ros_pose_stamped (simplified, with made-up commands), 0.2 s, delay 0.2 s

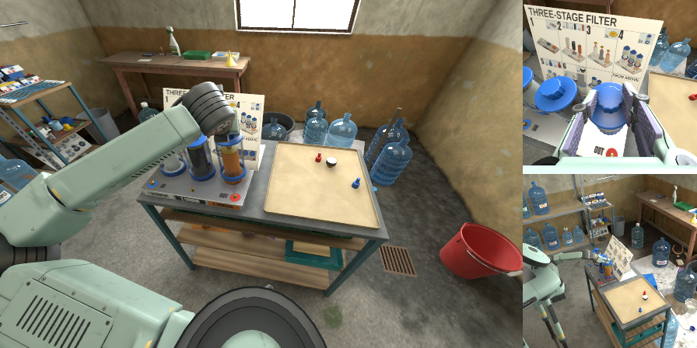R 751 32 248, 78 -3 -63, -5 -100 0, 40. Camera 237 -10 557, 70 -9 -70, -12 -99 0
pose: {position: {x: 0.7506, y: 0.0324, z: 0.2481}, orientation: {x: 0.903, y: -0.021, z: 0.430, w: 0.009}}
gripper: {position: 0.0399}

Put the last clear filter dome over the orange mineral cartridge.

pose: {position: {x: 0.7491, y: 0.0342, z: 0.2366}, orientation: {x: 0.902, y: -0.023, z: 0.430, w: 0.005}}
gripper: {position: 0.0305}
